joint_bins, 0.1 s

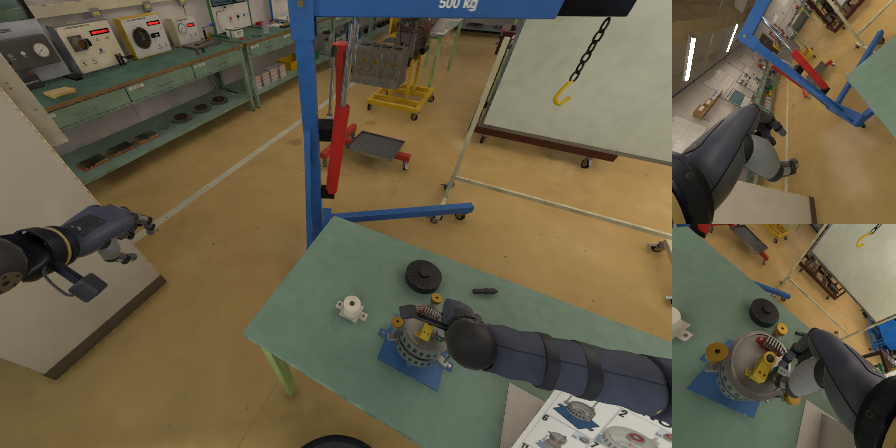R joints 29 60 -72 132 7 -90 103, 376 -256 984, 0 0 -100, 87 -50 1, 3, tips 15 33 124, 16 58 125, 7 45 63, -10 43 56, -22 42 51. L joints -18 68 23 131 51 -53 11, 479 370 1202, 38 13 -92, -88 36 -31, 26, tips 15 -18 124, 15 -75 125, 6 -44 74, -10 -40 66, -21 -39 60. Torso joints 890. Base. Camera 130 -2 1603, 70 -2 -72, -3 -100 0

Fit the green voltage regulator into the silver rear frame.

127 128 128 127 127 129 128 0 128 128 128 128 128 128 128 128 128 128 128 128 128 128 128 128 128 128 128 128 128 128 69 128 128 128 128 128 128 128 128 128 128 128 128 128 128 128 128 128 128 128
